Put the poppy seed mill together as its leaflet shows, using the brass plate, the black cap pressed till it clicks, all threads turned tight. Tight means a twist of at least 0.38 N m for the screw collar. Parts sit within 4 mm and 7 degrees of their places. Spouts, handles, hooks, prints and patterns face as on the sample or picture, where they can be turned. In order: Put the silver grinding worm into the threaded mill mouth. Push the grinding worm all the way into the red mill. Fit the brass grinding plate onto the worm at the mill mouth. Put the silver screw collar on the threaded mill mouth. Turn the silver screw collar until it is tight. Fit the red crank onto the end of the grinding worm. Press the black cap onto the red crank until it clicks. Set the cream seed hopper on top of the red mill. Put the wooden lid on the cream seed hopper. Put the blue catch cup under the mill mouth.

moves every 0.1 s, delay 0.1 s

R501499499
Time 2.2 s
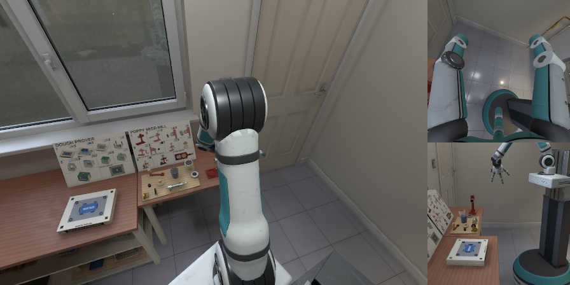C541 R539655392576564510482536408158t500410647i585472647m553573647r447573647l415472647e508539320

R496502500502502502500
R490506502506504504500
R480512504510508507500
R472517506513512511500
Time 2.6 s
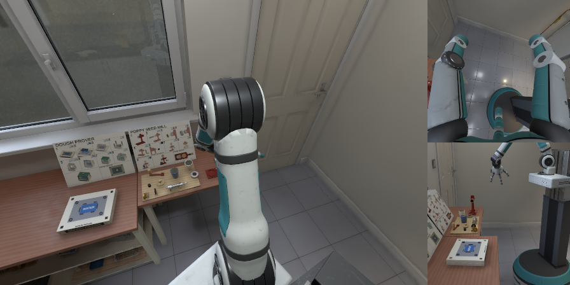C541 R535657393574567511476540411158t500410647i585472647m553573647r447573647l415472647e507539320

R463522509517517514500
R456527510520522517500
R451530511520525519500
R450531512520528520500
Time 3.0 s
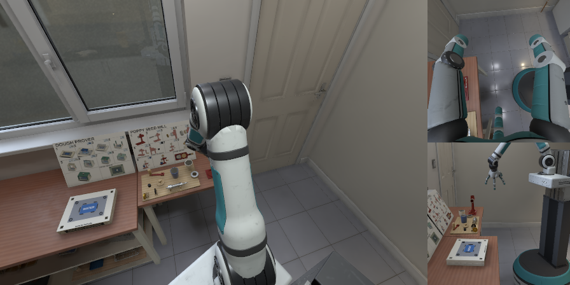C541 R515670397559580510439552440158t500410647i585472647m553573647r447573647l415472647e501544327

R449531512519530519500
R449531512517531519500
R450531511516532519500
R450531511514533519500
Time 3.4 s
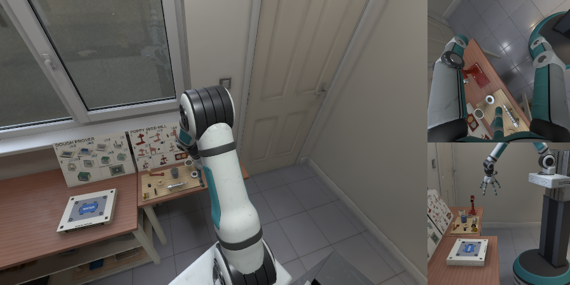C541 R492684403540591510409541490158t500410647i586472647m553573647r447573647l415472647e494551334

R449531512513534519500
R449531512512535519500
R450531512510536518500
R450531512508536518500
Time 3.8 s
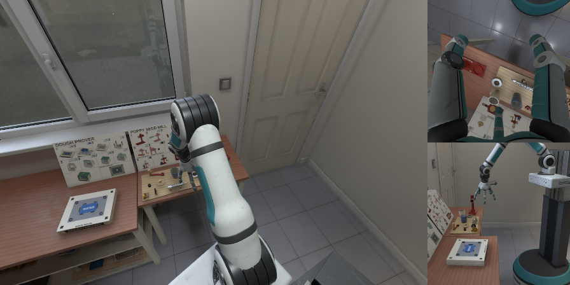C541 R472696407523597511409517538158t500410647i586472647m553573647r447573647l415472647e489557339

R450531512507536518500
R451530511506536518500
R457527510505533516500
R464523508504528514500
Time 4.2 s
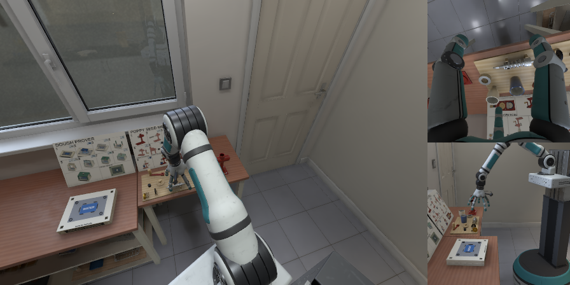C541 R450710412504599513441492580158t500410647i586472647m553573647r447573647l415472647e481569346

R473517506502521511500
R481511504501514508500
R490506503501508505500
R497502501
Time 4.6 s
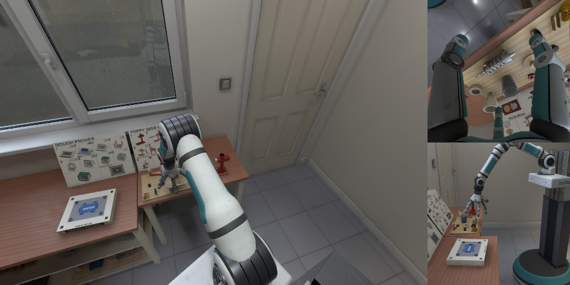C541 R438717415495599516468483593158t500410647i586472647m553573647r447573647l415472647e476577349

hold
hold
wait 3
R502498499
hold
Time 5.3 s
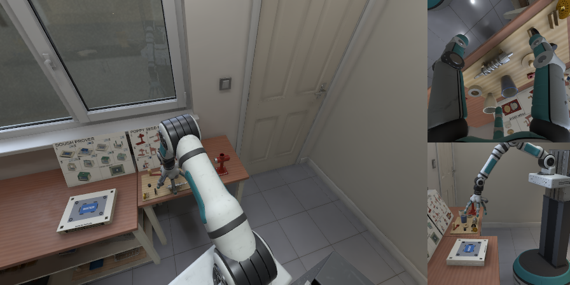C541 R438717415494598516469483594158t500410647i586472647m553573647r447573647l415472647e476577349

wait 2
Rt500502499i510497495m499499499r501499499l490497495
Rt500514504i515495492m491487505r509487505l485495492
Rt500531507i516495491m489484505r511484505l484495491
Rt500531507i513496491m489484505r511484505l487496491
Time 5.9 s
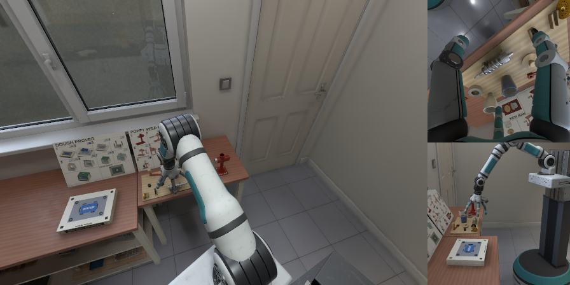C541 R438717415494598517469483594157t500414647i593470643m551570647r449570647l407470643e476577349

Rt500531503i511496491m488484503r512484503l489496491
Rt500520500i510497491m488484502r512484502l490497491
Rt500514499m488484501r512484501
Rt500510497m488484499r512484499
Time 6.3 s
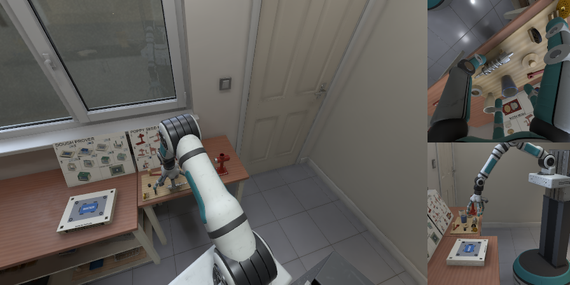C541 R438717415494598517469483594099t500451654i607465633m537550653r463550653l393465633e476577349

Rt500510496m490486498r510486498
Rt500511495m492489498r508489498
Rt500508496m494492497r506492497
Rt500505497m495494497r505494497
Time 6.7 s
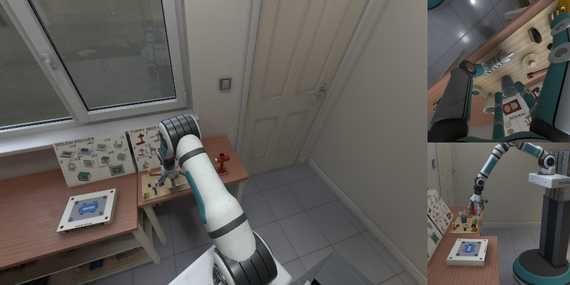C541 R438717415494598517469483594062t500465649i610465631m524533651r476533651l390464631e476577349

R501500500m496495497r504495497
R501507500m497496497r503496497
R501516501
R501526502
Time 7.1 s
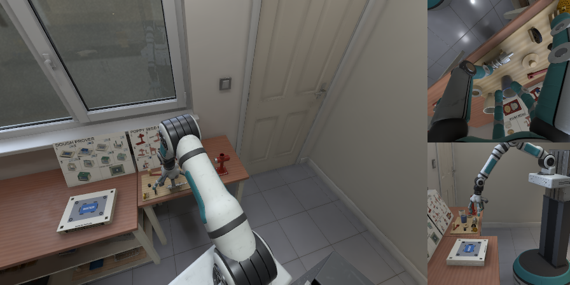C541 R438718415494598516469483594047t500470647i610465631m519526648r481526648l390465631e476578349

R501531502
R500529502
R500523501
R500516501
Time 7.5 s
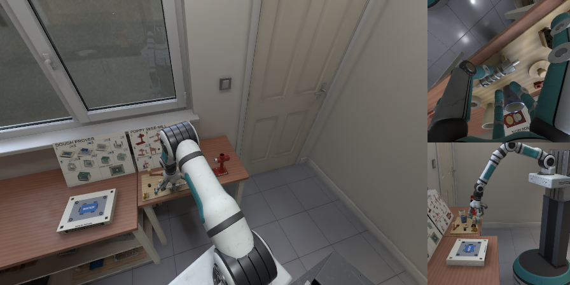C541 R438732416494599516469483594045t500470647i610465631m518525647r482525647l390465631e474590353

R501511501
R501506500
hold
hold
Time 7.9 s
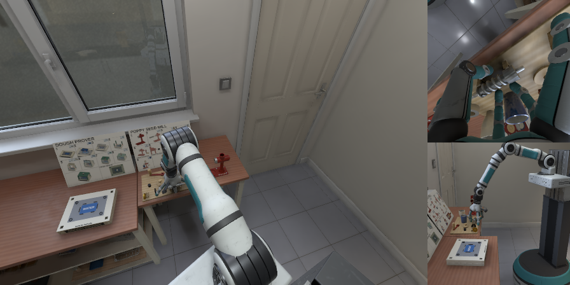C541 R438737417494598516469483594045t500470647i610465631m518525647r482525647l390465631e473593354

hold
Rt500512500m495493501r505493501
hold
hold
Rm495493500r505493500
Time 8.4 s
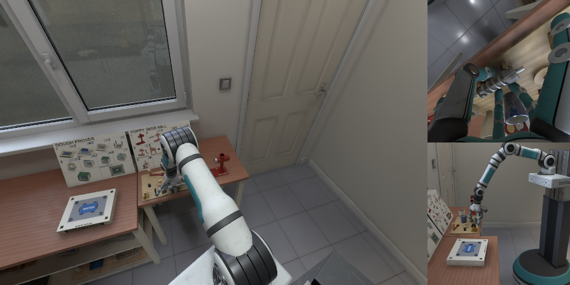C541 R438737417494598516469483594033t500478647i610465631m515521648r485521648l390465631e473593354

Rt500505499m495493500r505493500
Rt500507499
Rt500509498m496493500r504493500
Rt500510496m495492499r504492499
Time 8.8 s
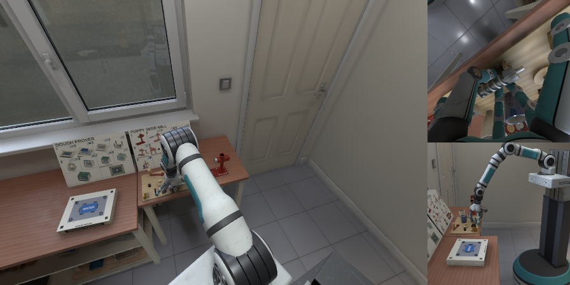C541 R438736417494598517469482594025t500480648i610465631m512517650r488517650l390465631e473593354

Rt500511494m495491498r505491498
Rt500512491
Rt500512489
hold
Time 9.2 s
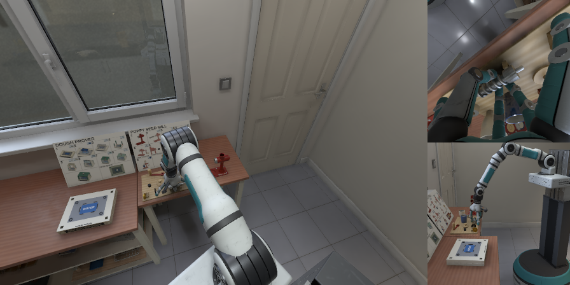C541 R438736417494598517469483594023t500481647i610465631m511516652r489517652l390465631e473593354

R501498500
R501489500
R502479501
R511472506
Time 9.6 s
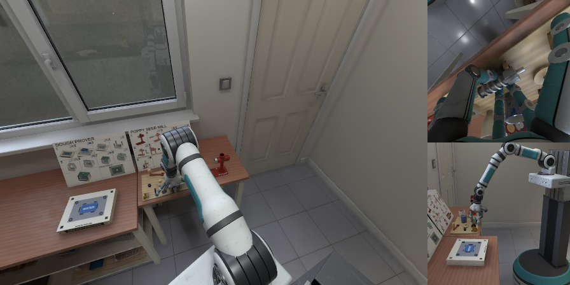C541 R438735417494598517469483594023t500482644i610465631m511517652r489517652l390465631e474591354

R522468513501501500500
R537471522503501500500
R549476529504501500500
R555479532504502501500
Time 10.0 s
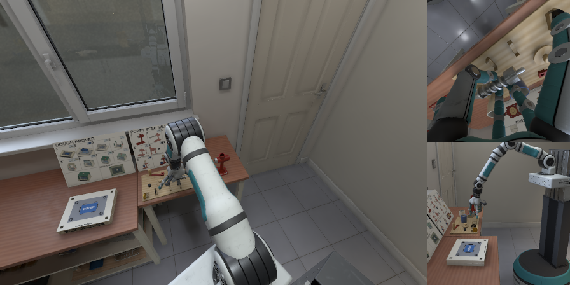C541 R447723422494598519470480593023t500482643i610465631m511517652r489517652l390465631e480582354

R553479532504502501500
R547482527504501500500
R539485522503501500500
R528490515502501500500
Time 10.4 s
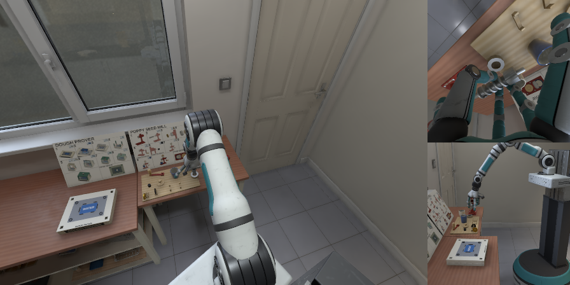C541 R469715436494597524472475593023t500482643i610465631m511517652r489517652l390465631e493577356

R519494509
R510498503
hold
hold
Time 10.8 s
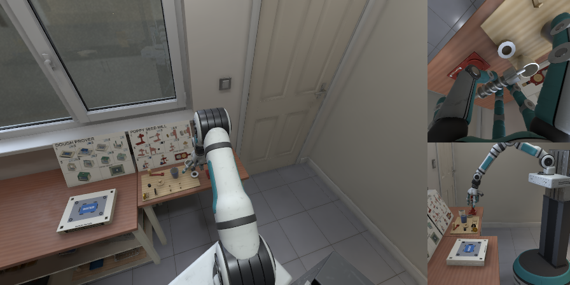C541 R478713441494596526473473592023t500482643i610465631m511517652r489517652l390465631e498577358

R500498499
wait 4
R500498499
hold
hold
R506500500501500499500
R513501502
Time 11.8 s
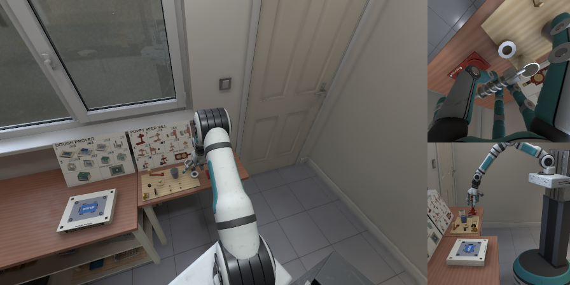C541 R478713441494596526473473592023t500482643i610465631m511517652r489517652l390465631e499577358

R518501504
R519499505
R518498505500500499500
R514498504
